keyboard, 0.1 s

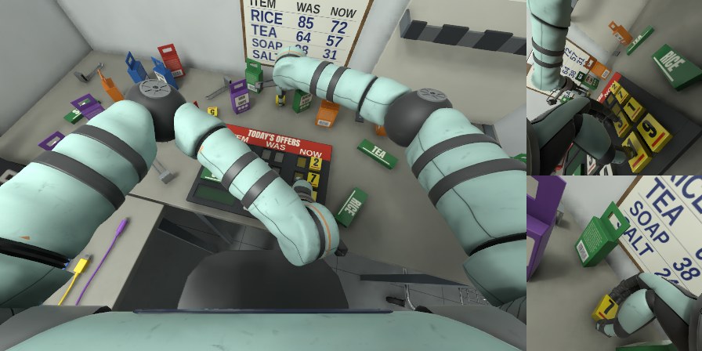R 60 487 538, 0 100 0, 8 0 100, 32, tips 13 15 104, 18 60 105, 4 60 105. L 76 460 160, -11 99 8, -25 5 -97, 44, tips 13 -11 104, 17 -67 105, 3 -68 105. Base. Head 0 54. Camera 502, 0 89 45, 100 0 0

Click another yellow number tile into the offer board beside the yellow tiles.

R> x14 L> f5 w1
